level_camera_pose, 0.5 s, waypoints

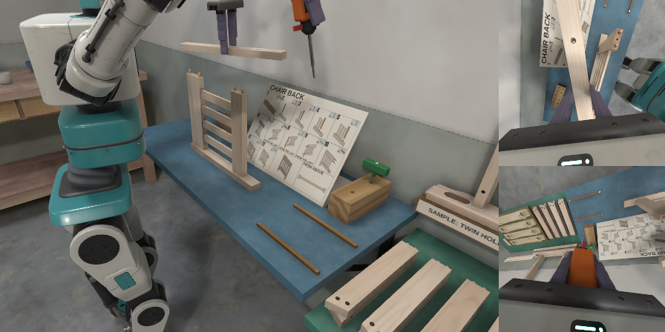R 119 44 667, 43 90 3, -26 8 96, 42. L -66 167 1084, 4 100 2, -53 4 -85, 38. Base. Camera 563, 0 49 87, 100 -1 0
R530511417543590503474508596042 L483542521504600502447504415038 B500500500

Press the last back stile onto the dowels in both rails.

R530511417543590503474508596032 L486546520501600501415501447001
